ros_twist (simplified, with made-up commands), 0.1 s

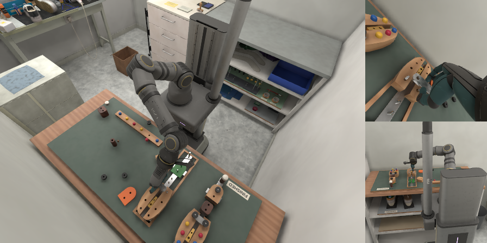R 513 242 80, 1 -1 -100, 100 -4 1, 8, tips 15 25 90, 15 54 91, 5 37 53. Base. Camera 630 386 773, -49 -30 -82, -59 80 7

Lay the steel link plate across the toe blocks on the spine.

twist: {linear: {x: -0.014, y: 0.018, z: -0.009}, angular: {x: -0.02, y: 0.00, z: 0.10}}
gripper: {position: 0.000}
thumb: {thumb_x: 0.000, thumb_y: 0.000, thumb_z: 0.000}
index: {index_x: 0.000, index_y: 0.000, index_z: 0.000}
middle: {middle_x: 0.000, middle_y: 0.000, middle_z: 0.000}
cmd_vel: {linear: {x: 0.000, y: 0.000}, angular: {z: 0.00}}
